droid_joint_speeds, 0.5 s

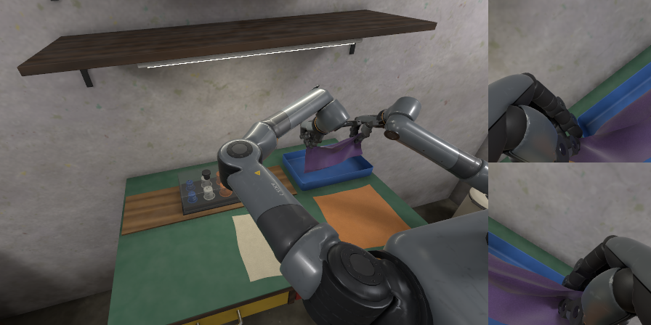R joints 36 51 -25 111 39 -76 47, 653 -216 174, 14 11 -98, 99 -1 14, 0, tips 17 43 121, 24 57 124, 6 55 123, -14 43 57. L joints 89 41 -70 83 -123 73 -115, 648 -26 191, 12 -1 -99, -99 0 -12, 0, tips 16 -44 121, 24 -56 125, 6 -53 123, -14 -43 57. Torso joints 586. Base. Camera -55 386 715, 78 -18 -61, -25 -97 -4

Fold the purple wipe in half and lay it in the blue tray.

[0.22, -0.18, -0.16, -0.52, -0.12, 0.27, -0.13, 1.00, 0.000, 0.000, 0.000, 0.000, 0.000, 0.000, 0.000, 0.000, 0.000, 0.000, 0.000, 0.000, -0.01, -0.25, -0.03, -0.56, -0.06, -0.26, -0.23, 1.00, 0.000, 0.000, 0.000, 0.000, 0.000, 0.000, 0.000, 0.000, 0.000, 0.000, 0.000, 0.000, 0.000, 0.000, 0.000, 0.000]
